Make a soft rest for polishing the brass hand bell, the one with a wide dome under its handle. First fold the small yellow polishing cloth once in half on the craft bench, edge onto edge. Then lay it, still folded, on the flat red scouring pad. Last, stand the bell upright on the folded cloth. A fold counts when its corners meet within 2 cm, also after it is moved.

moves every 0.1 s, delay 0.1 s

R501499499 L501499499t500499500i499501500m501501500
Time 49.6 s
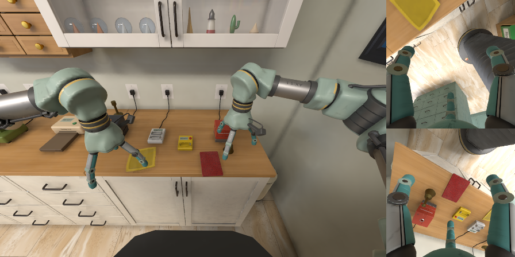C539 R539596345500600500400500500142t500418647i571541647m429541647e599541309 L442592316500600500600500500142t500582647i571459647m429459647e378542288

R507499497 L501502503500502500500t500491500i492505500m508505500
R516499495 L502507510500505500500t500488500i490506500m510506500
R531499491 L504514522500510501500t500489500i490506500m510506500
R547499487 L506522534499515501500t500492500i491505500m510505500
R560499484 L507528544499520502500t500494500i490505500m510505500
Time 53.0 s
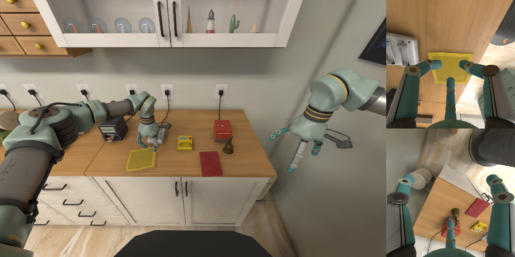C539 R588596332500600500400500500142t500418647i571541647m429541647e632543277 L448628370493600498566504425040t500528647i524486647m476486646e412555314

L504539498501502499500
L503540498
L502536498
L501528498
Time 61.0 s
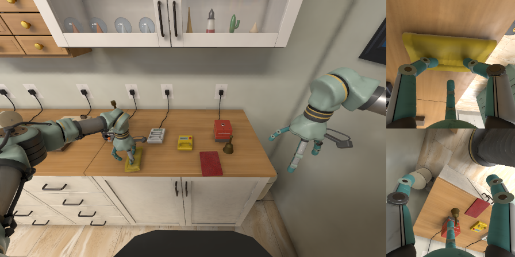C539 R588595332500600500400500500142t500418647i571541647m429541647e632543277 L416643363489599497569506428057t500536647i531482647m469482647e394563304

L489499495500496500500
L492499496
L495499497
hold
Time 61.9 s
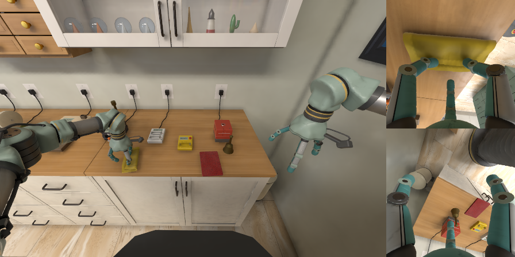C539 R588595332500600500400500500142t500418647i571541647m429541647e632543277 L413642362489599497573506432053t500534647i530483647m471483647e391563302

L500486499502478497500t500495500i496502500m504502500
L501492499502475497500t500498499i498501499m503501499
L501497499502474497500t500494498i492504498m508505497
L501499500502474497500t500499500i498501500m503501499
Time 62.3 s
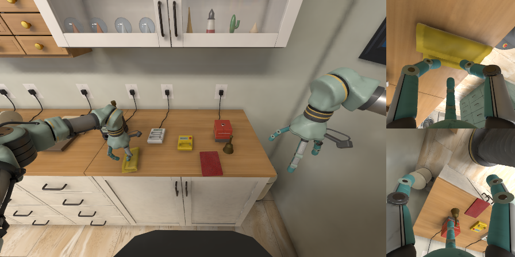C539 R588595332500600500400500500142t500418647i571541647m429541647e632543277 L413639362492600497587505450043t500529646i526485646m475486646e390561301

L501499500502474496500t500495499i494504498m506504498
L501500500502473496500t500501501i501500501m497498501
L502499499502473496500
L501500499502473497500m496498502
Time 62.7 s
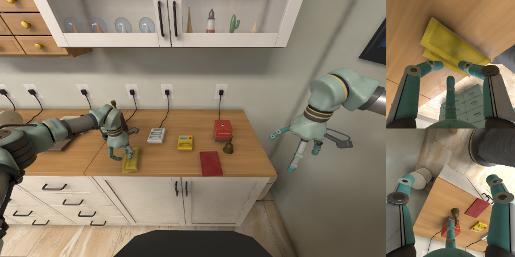C539 R588595332500600500400500500142t500418647i571541647m429541647e632543277 L414639363497600497597502476035t500526646i522487645m479488645e389563300

L501499499502473497500m498499501
L501500499502474497500
L502500499502474497500
L502504499502477497500
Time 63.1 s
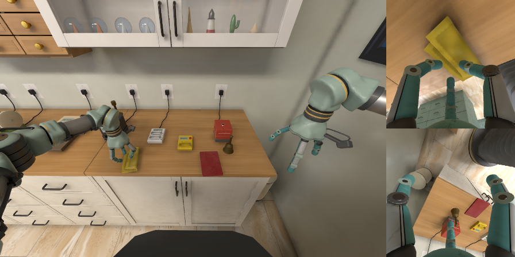C539 R588595332500600500400500500142t500418647i571541647m429541647e632543277 L415639363501600499600499504039t500527646i523487646m476486647e388565299

L501508499502481497500
L501513499502488498500
L500514499
L500510499
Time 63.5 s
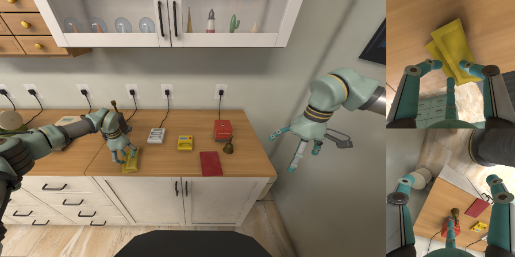C539 R588595332500600500400500500142t500418647i571541647m429541647e632543277 L415642363504600501597496524039t500527646i523487646m476486647e387567298

L500506499500499500500
hold
hold
L500499498
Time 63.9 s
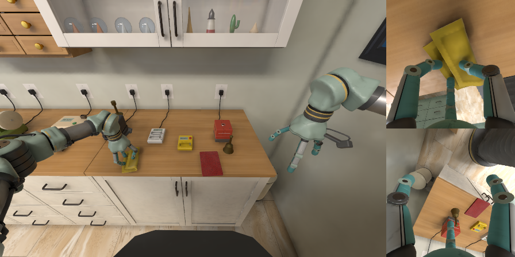C539 R588595332500600500400500500142t500418647i571541647m429541647e632543277 L415644363504600501597496525039t500527646i523487646m476486647e387569298

hold
Lt500497500i497502500m504502500
L502498499t500496500i496502500
L504498500m504502500
L505498500t500496500i496502500m504503500
L506498501t500496500i496502500m504503500
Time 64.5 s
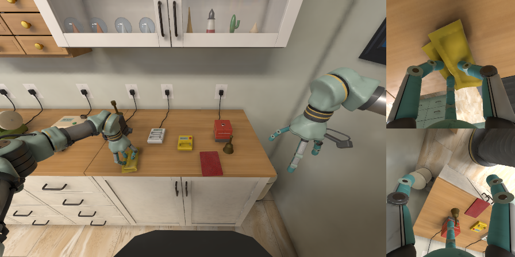C539 R588595332500600500400500500142t500418647i571541647m429541647e632543277 L416644363504600501597496525031t500524646i520488646m480488647e387569298

L506498501t500496500i496502500m504503500
L507498501t500496500i496502500m505502500
L506499500t500496500i496502500m505502500
L506499500t500496500i496503500m505502500
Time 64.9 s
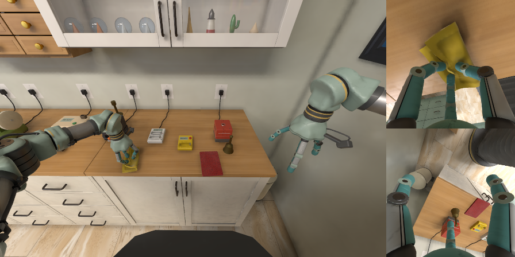C539 R588595332500600500400500500142t500418647i571541647m429541647e632543277 L418644364504600501597496525021t500519646i516491646m484491647e388569299

L506499500t500496500i496503500m505503500
L506499500t500496500i496503500m505503500
Lt500496501i496502500m505503500
L502498499t500496500i496502500m505503499
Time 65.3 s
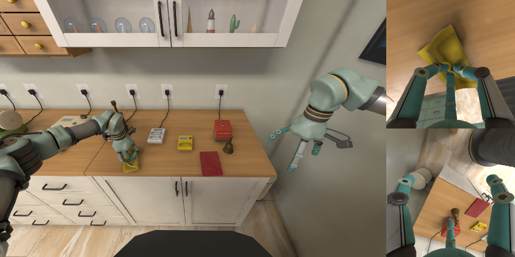C539 R588595332500600500400500500142t500418647i571541647m429541647e632543277 L419644364504600501597496525010t500514646i511493647m490494647e389569300

L499494499t500495500i495503500m505503499
L496491498t500494500i495503500m505504500
L492491496500498500500i494503499m505504499
L488494493500496500500t500493499i493504498m507505498
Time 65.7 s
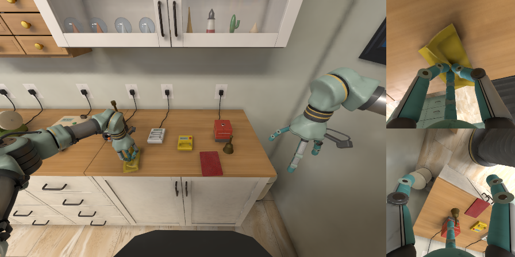C539 R588595332500600500400500500142t500418647i571541647m429541647e632543277 L419643364504600501597496525005t500511648i509495648m492495648e389569300

L486498492500494500500t500498498i492505498m503503498
L486499492500494500500t500495498i494503497m505504497
L490500494t500490495i489506493m511507493
Lt500486494i484508490m516510490
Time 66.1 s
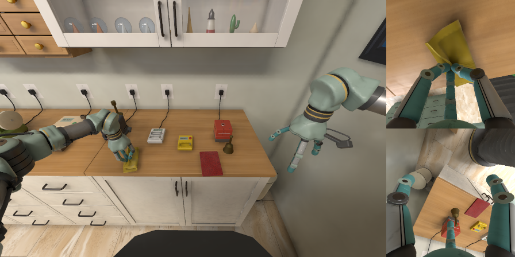C539 R588595332500600500400500500142t500418647i571541647m429541647e632543277 L416642362504600502595496530004t500510648i508496649m492495649e387568298

Lt500485492i481510488m519512488
Li484509490
hold
hold
hold
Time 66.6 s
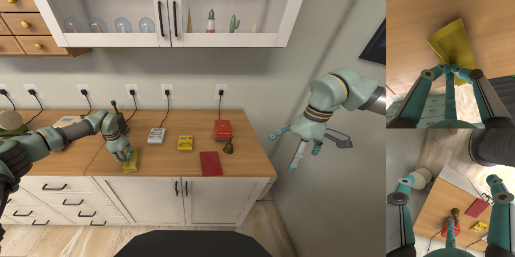C539 R588595332500600500400500500142t500418647i571541647m429541647e632543277 L414642362504600501595496531000t500508647i505498647m494495648e386568297

L498499498t500490494i488506491m513509490
L497499498t500505498i503497497m498501496
L495499497t500522500i520488500m481491499
L494497497t500527500i525485500m476488499
L493492497t500524500i523486501m476487500
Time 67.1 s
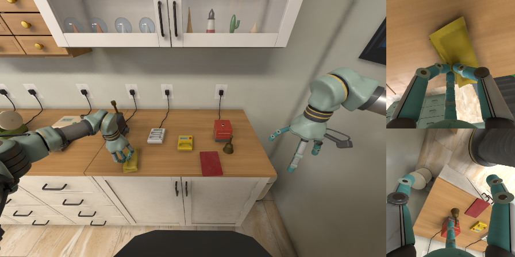C539 R588595332500600500400500500142t500418647i571541647m429541647e632543277 L414642362504600501595496531018t500520647i514492646m486492646e385568296

L493487497500501500500t500511499i513492500m487492500
L496481498500506501500m495497500
L499479499499512501500
L504480500499518502500
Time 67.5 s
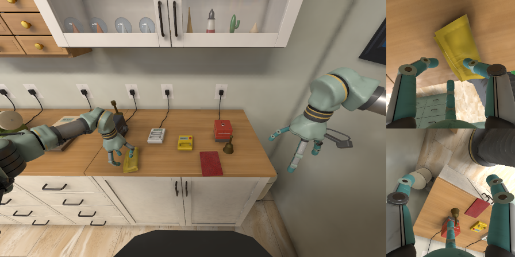C539 R588595332500600500400500500142t500418647i571541647m429541647e632543277 L412639361503600501596497529056t500536646i531482646m469482646e384566295

L507485501498522502500
L508490501498524503500
L509493502498524503500
L510495502498524503500
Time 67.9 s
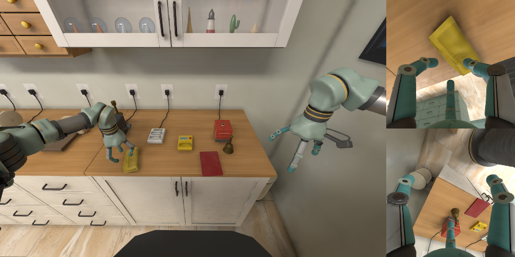C539 R588595332500600500400500500142t500418647i571541647m429541647e632543277 L413635362501600499600499507056t500536646i531482646m469482646e385563297

L510496502498524503500
L510496501498525503500
L510496502499525503500
L510496502499524503500
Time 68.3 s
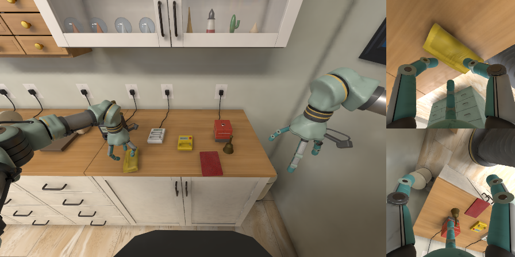C539 R588595332500600500400500500142t500418647i571541647m429541647e632543277 L416634362497600497598502481056t500536646i531482646m469482646e389561300

L510497501498524503500
L510497501498524503500
L510496502498524502500
L510496502498525502500
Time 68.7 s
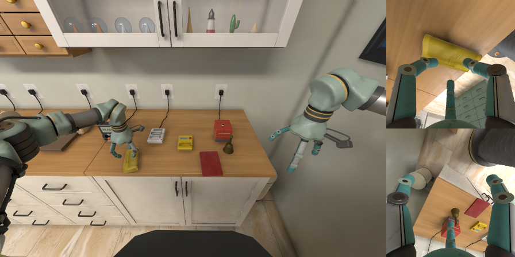C539 R588595332500600500400500500142t500418647i571541647m429541647e632543277 L419633363493600497590505457056t500536646i531482646m469482646e392559303

L510496502498524502500
L509497501499523503500
L508497501499520502500
L506497500499514502500
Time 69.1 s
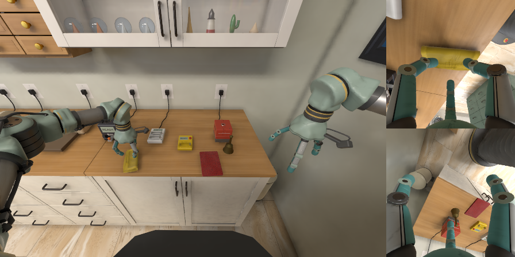C539 R588595332500600500400500500142t500418647i571541647m429541647e632543277 L422632364490599497576506435056t500536646i531482646m469482646e395557305

hold
hold
L500499499500501500500
hold
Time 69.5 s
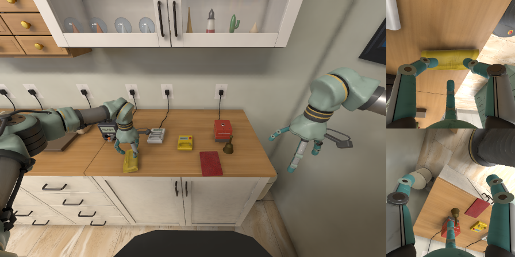C539 R588595332500600500400500500142t500418647i571541647m429541647e632543277 L423632365488599497570506428056t500536646i531482646m469482646e396556306

hold
L502509499
L505519500
L506529501
L506531501
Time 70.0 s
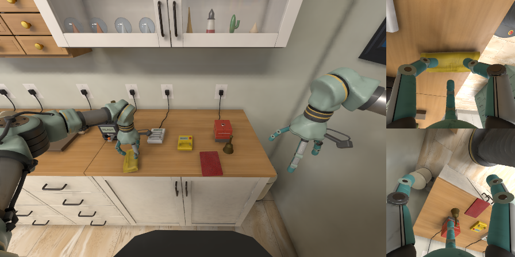C539 R588595332500600500400500500142t500418647i571541647m429541647e632543277 L424635365489599497570506428056t500536646i531482646m469482646e397557307

L503529500
L502523499
L500515498
hold
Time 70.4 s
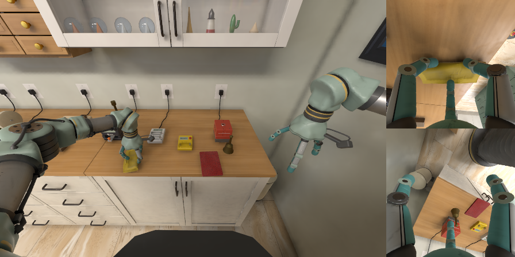C540 R588596332500600500400500500142t500418647i571541647m429541647e632543277 L425644365489599497570506428056t500536646i531482646m469482646e399563308

hold
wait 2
L497502498t500497500i497502500m503502500
L494503498t500496500i496502500m504502500
L492503497m504502500
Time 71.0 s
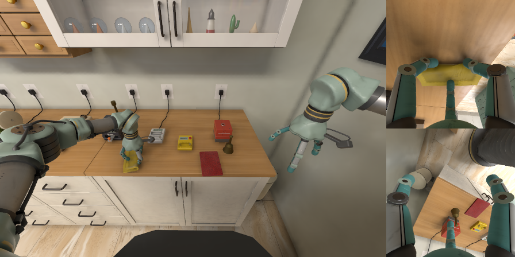C539 R588595332500600500400500500142t500418647i571541647m429541647e632543277 L425645365489599497570506429056t500536646i531482646m469482646e400564308

L490503496t500496500i496502500m504502500e498506498
L489504495t500496500m504502500e496507496
L489504496i496502500m504502500
L491504496t500497501m504502501
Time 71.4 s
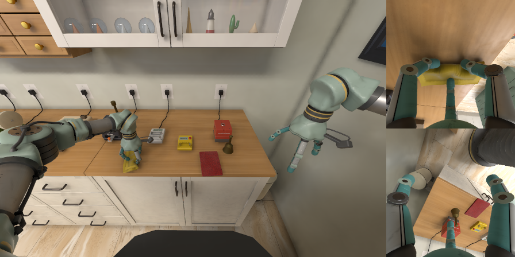C539 R588596332500600500400500500142t500418647i571541647m429541647e632543277 L423645365489599498570506428046t500531646i528485646m474485646e398565307

Lt500497501m503502501
Lt500497501i497501501m503502501
Lt500496500i497501500m504502500
Lt500495500i496502500m504503500
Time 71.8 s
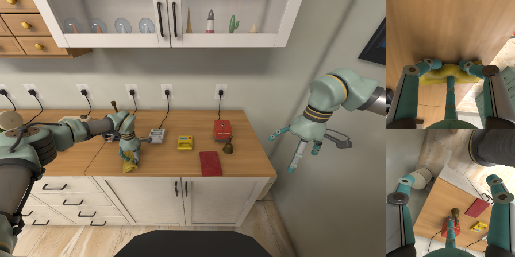C539 R588596332500600500400500500142t500418647i571541647m429541647e632543278 L422645365489599497570506429038t500527647i525486646m479487647e397565307

Lt500495500i496502500m504503500
Lt500495500m504503500
Lt500495500i496502500m504503500
Lt500495500i496502500m505503500
